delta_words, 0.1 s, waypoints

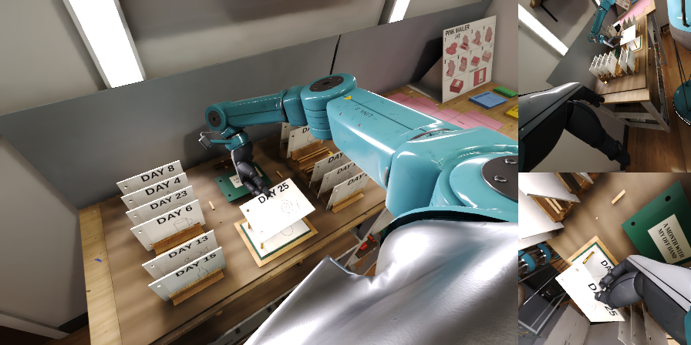R 18 467 358, 64 10 -77, -4 99 10, 0, tips 16 42 124, 22 55 125, 3 54 124. L -447 333 -78, 0 100 0, -31 0 -95, 96, tips 15 12 123, 21 -106 124, 4 -106 125. Base. Head -42 48. Camera 1389, 0 74 67, 100 0 0

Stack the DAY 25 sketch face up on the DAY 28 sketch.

R down 3 tipaway 0t501516493i499490496m501492496 L right 1 tipaway 0 B500500500 E502500
